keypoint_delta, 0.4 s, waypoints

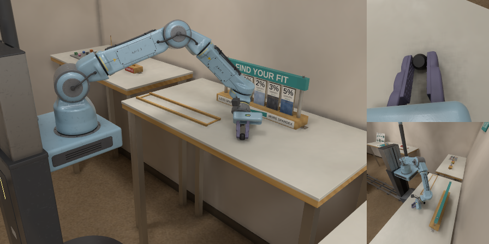R 201 595 1193, -11 62 -78, -99 1 15, 19. Base. Camera 616, 0 41 91, 100 0 0

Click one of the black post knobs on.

R527405519553525539591524516 B500500500
